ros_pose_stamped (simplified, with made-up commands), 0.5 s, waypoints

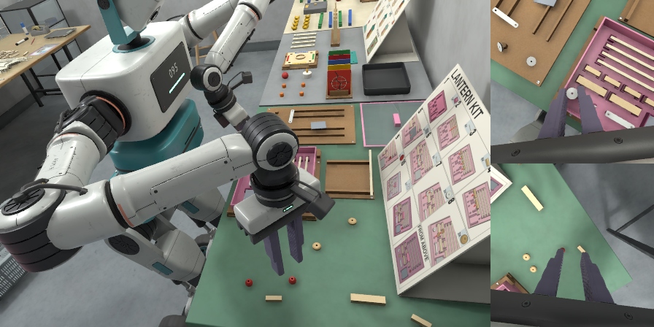R 454 -366 123, 0 0 -100, -70 -71 0, 30. L 301 66 55, 30 22 -93, 62 -79 2, 19. Base. Camera 548 -725 647, -27 74 -62, 96 22 -16
right_pose: {position: {x: 0.4536, y: -0.3659, z: 0.1231}, orientation: {x: 0.926, y: -0.378, z: 0.000, w: 0.002}}
right_gripper: {position: 0.0302}
left_pose: {position: {x: 0.3009, y: 0.0658, z: 0.0553}, orientation: {x: -0.927, y: -0.323, z: -0.181, w: 0.053}}
left_gripper: {position: 0.0189}
base: {forward: 0.0000, left: 0.0000, turn_left: 0.000}

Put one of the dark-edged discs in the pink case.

right_pose: {position: {x: 0.4536, y: -0.3658, z: 0.1232}, orientation: {x: 0.926, y: -0.379, z: 0.000, w: 0.001}}
left_pose: {position: {x: 0.3001, y: 0.0534, z: 0.0462}, orientation: {x: -0.932, y: -0.296, z: -0.201, w: 0.063}}
left_gripper: {position: 0.0152}
base: {forward: -0.0002, left: 0.0000, turn_left: 0.000}
